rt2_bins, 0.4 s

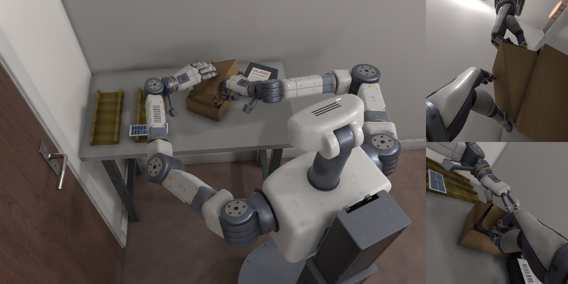R 599 -12 888, 36 18 -92, 83 40 40, 0, tips 16 42 123, 24 51 125, 6 48 124, -10 41 60, -22 41 55. L 711 39 896, 35 -63 -70, 24 78 -58, 96, tips 15 17 120, 19 -106 124, 4 -106 125, -13 -107 122, -28 -103 103. Base. Camera -284 435 2049, 52 -22 -83, -44 -90 -4

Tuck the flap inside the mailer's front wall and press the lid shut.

0 129 128 128 128 128 128 255 129 127 128 128 128 128 128 128 128 128 128 128 128 128 128 127 127 126 138 115 128 1 128 128 128 129 128 128 128 128 128 128 128 128 128 128 128 128 128 128
